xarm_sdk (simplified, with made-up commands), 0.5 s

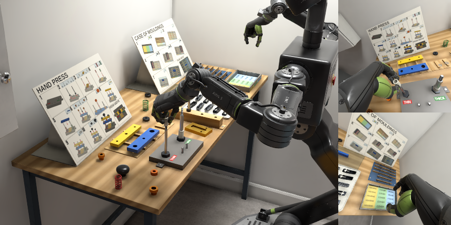R 342 -419 232, 0 1 -100, 94 -34 0, 27, tips 15 18 125, 15 75 126, 7 44 74, -10 40 66, -21 39 60. L 394 389 166, 10 -26 -96, -96 -27 -3, 9, tips 15 -36 124, 23 -61 125, 6 -59 125, -10 -43 56, -22 -42 51. Base. Camera -184 1580 828, 39 -81 -43, -90 -44 2
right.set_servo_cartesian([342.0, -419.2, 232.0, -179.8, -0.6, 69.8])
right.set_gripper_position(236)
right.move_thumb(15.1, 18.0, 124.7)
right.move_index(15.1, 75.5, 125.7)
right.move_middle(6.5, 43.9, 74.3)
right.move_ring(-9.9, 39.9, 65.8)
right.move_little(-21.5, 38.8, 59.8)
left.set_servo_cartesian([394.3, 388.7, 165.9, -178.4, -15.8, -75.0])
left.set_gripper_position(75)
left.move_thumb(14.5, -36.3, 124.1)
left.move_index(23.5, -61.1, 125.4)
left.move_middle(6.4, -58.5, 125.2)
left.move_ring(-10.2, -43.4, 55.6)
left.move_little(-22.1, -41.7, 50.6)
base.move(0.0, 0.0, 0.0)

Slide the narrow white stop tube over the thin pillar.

right.set_servo_cartesian([341.9, -419.2, 232.1, -179.8, -0.6, 69.8])
right.set_gripper_position(239)
right.move_thumb(15.7, 17.9, 124.5)
right.move_index(15.0, 75.8, 125.6)
right.move_middle(5.7, 43.9, 73.7)
right.move_ring(-10.1, 40.0, 65.1)
right.move_little(-20.9, 38.8, 59.1)
left.set_servo_cartesian([394.1, 388.6, 152.8, -178.5, -15.8, -75.0])
left.set_gripper_position(0)
left.move_thumb(15.3, -43.3, 122.0)
left.move_index(22.9, -57.4, 124.4)
left.move_middle(6.1, -54.7, 123.2)
left.move_ring(-10.3, -43.6, 55.5)
left.move_little(-21.8, -41.7, 50.5)
base.move(0.1, 0.0, 0.0)
